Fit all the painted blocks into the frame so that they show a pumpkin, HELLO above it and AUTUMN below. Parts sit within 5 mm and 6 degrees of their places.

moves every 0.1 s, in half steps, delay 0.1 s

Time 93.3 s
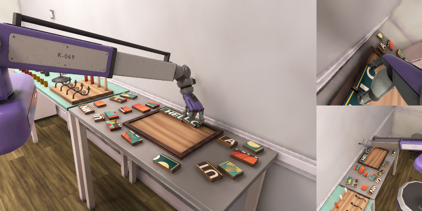C523 R549620495488599511567517428075t515502622i524592622m506591623r492528565l483531557e517558489

R493498504t500496500m500503500
R487498510t500497500m500503500r500500502l500500502
Rt500499500m500502500r499501505
Rl500500502
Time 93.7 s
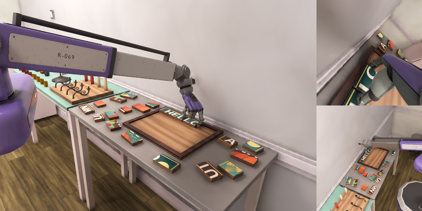C523 R547620496488599511567517428081t515498622i524595622m506594623r493529566l483531558e515559490

R503496494t500501500l500500502
R507494490r500500502l500500505
R507494490r500500503l500500506
Rr500501503l500500503
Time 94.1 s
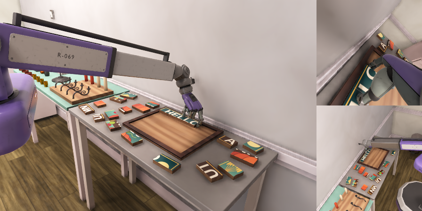C523 R548619496488599511567517428081t515499622i524595622m506595623r492530571l483531561e516558489

Rr500501503l500500502
Rr500501503l500500502
Rr500501504l499502507
R499488499
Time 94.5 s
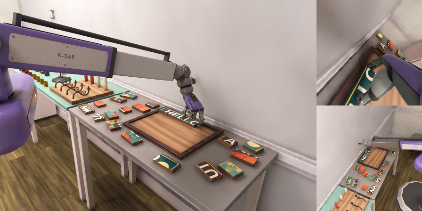C523 R548619495488599511567517428081t515499622i524595622m506595623r492531576l483531566e516558489

R499474499
R499462490501496499500
R498456477501492499500
R493458452499480499500t500503500i500497501m500497500
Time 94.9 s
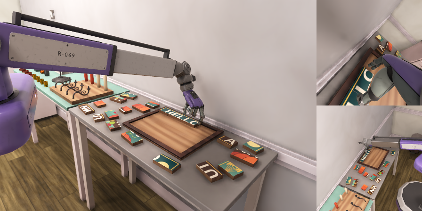C523 R548614494488599511569517430081t515499622i524595622m506595623r492531578l482533570e515553487

R489464422497468497500t500506500i500493501m500493500
R484472391497456497500t500510500i500490501m500490500
R480482369499446496500t500509500i500496501m500495500
R479490357497440494500t500503500i500496500m500495500
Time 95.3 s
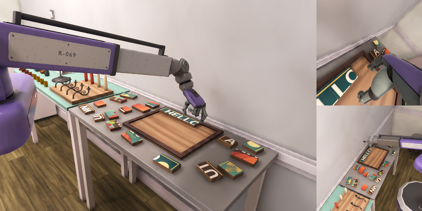C523 R546608475487599507586514450064t515508622i524586623m506587623r492531578l482533570e508548466

R478496352499438493500
R478496352499440493500t500500499
R478498352499440493500t500502500
R479498354499440493500t500500499i500499500m500499500
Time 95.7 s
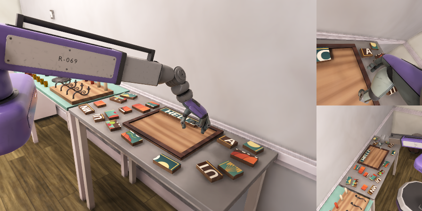C523 R542608447490600501599510488060t515509622i523584623m506584623r492531578l482533570e499548433

R478498352499438493500t500504500i500497500m500497499r500499498l501499499
R478498352500438494500t500501500i501500500m501500500r499500500l500500501
R479498351502438493500t500502500i500499500m500499500
R479502354502440493500i500502500m500502500r500500501
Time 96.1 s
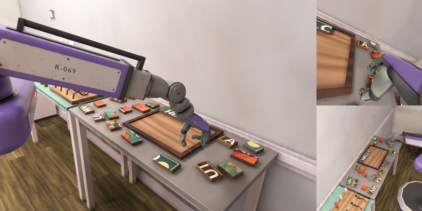C523 R538608419494600499595506529057t515511622i524583623m506583623r491531578l481532570e493547400

R479506354502440493500
R481512361502440496500l501500500
R482518374502444496500t500499500
R485520401502456496500
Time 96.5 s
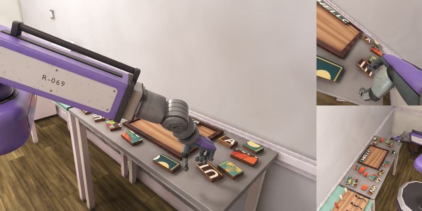C523 R534610392499600499578501563058t515511622i524584623m506584623r492531579l482532570e492550372

R490518432501470499500
R495512463500482500500
R499506484
R499502496
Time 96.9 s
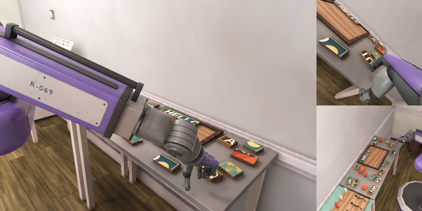C523 R533613383500600500568500574059t515511622i524584623m506584623r492531578l482532570e494552362

hold
hold
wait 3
R501500501
hold
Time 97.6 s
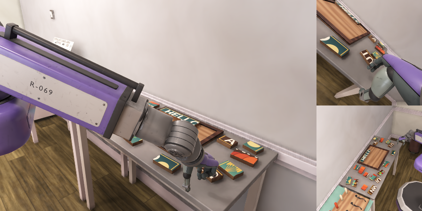C523 R533613383500600500568500574059t515511622i524584623m506584623r492531578l482532570e494553362

hold
hold
B500501500
B499508500
B498522500
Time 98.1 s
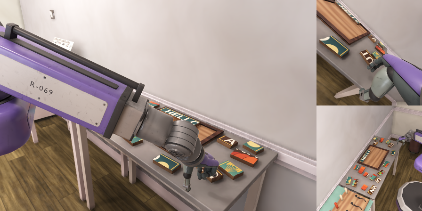C523 R533613383500600500568500574059t515511622i524584623m506584623r492531578l482532570e494553363

R497498503 B496538501
B495550501
B494557501
B494558500
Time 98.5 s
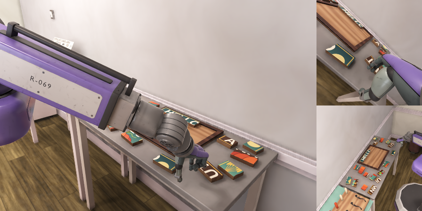C523 R525613398500600500568500574059t515511622i524584623m506584623r492531578l482532570e485553380

B495556501
B496547501
B497534501
B498518500
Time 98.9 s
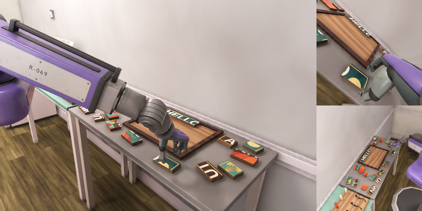C523 R515613418500600500567500574059t515511622i524584623m506584623r492531578l482532570e476553398

hold
hold
hold
hold
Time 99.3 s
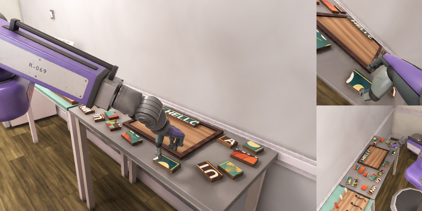C523 R514613420500600500567500574059t515511622i524584623m506584623r492531578l482532570e475553399

hold
hold
R499500499
R499510496
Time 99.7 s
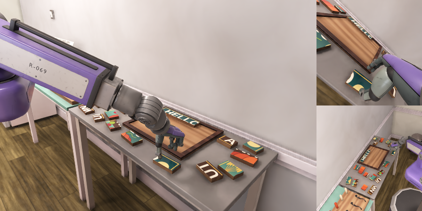C523 R514613420500600500567500574059t515511622i524584623m506584623r492531578l482532570e475553399

R500520492500502500500
R502524490
R502522493500502500500
R500526497
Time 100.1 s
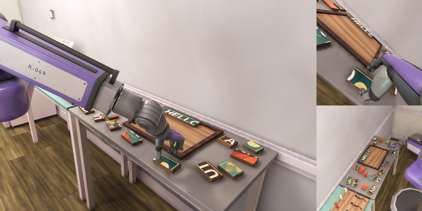C523 R514617419500600500568500573059t515511622i524584623m506584623r492531578l482532570e475556398

R499530499t500501500i500497500m500499500
R500528500t500504500i500494500m500495500
R500520500i500494500
R500510500t500504500i500494500m500495500
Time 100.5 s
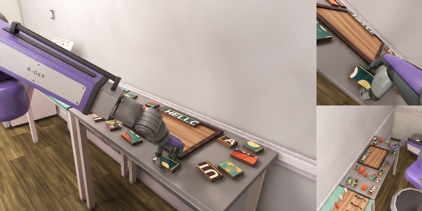C523 R514622419500600500568500573052t515513622i524579623m506581623r492531578l482532570e476561398

Ri500495500m500495500
Rt500502500i500499500m500495500
Rt500497500i500501500m500495500
Rt500503500i500498500m500499500r500500499
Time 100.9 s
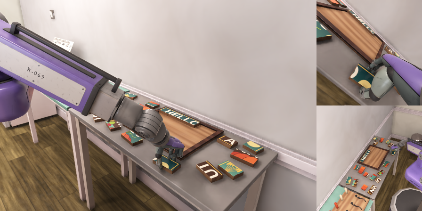C523 R514623419500600500568500573049t515514622i524578623m506577623r492531578l482532570e476561398

Rt500509499i500495500m500498499r500499497l501500498
Rt501515498i499493500m500497499r500499496l501499496
Rt501513498m500496499r500499496l502499496
Rt501513498i499492499m500493499r500499496l502499496
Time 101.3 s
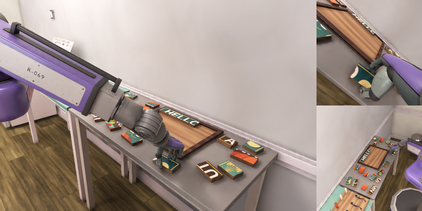C523 R514623419500600500568500573047t515516622i524577623m506577623r492530575l482531567e476561398

Rr500499496l502500496
Rr500499496l501499496
R499492499r500499496l501499496
R499476499r500499496l500499496
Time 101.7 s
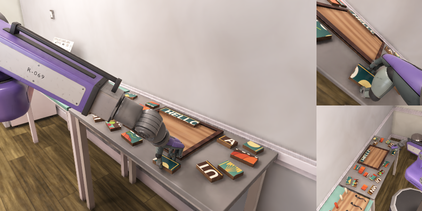C523 R514623418500600500568500573046t515515622i524576623m506577623r492529571l484530562e476561398

R504458504
R511446514r500499496l500500498
R526444533r500499496l500501498
R543450556500502500500
